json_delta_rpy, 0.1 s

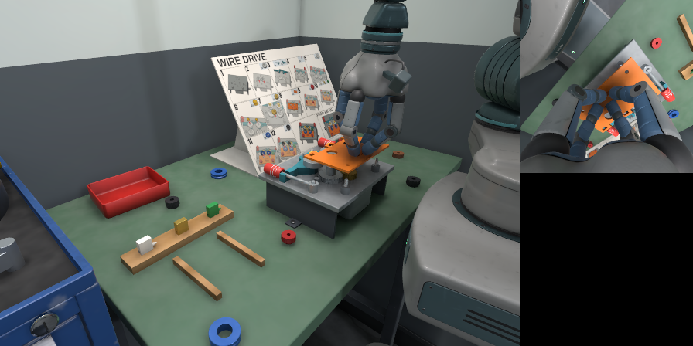R 298 -21 145, 5 -1 -100, 99 -14 5, 5, tips 0 -13 156, 20 0 157, 0 12 157, -21 0 157. Base. Camera 133 524 364, 52 -72 -45, -82 -58 -1

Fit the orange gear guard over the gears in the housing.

{"arm": {"position": {"x": -0.2, "y": -0.3, "z": -3.3}, "grip": 0.00}}
